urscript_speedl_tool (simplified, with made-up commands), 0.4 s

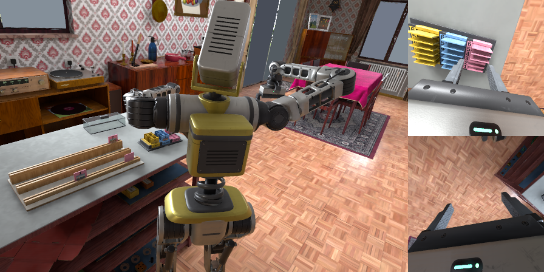R 353 414 1164, 0 100 0, -98 0 -19, 110. L -120 599 1294, 0 100 0, 74 0 67, 53. Base. Camera 684, 5 44 89, 99 -10 0

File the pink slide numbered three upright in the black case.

right: speedl(in_tool([0.000, 0.000, 0.000, 0.00, 0.00, 0.00]), a=5)
right: rq_move(0)
left: speedl(in_tool([-0.069, -0.194, -0.050, 0.01, 0.00, -0.06]), a=5)
left: rq_move(110)
set_base([0.000, 0.000, 0.000])
